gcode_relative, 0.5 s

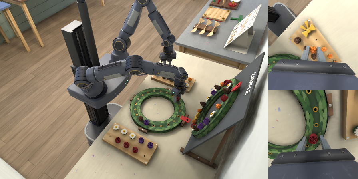R 554 119 44, 0 0 -100, 15 99 0, 47. L 377 320 112, 1 0 -100, 70 71 1, 26. Base. Camera 825 -770 1105, -39 56 -73, 85 53 -5

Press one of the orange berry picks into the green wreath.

T1 G91 G1 X-5.8 Y-44.0 Z52.6 A0.0 B-0.1 C0.3 S47.1
T2 G91 G1 X-13.7 Y-92.1 Z4.5 A0.0 B0.0 C0.0 S15.2
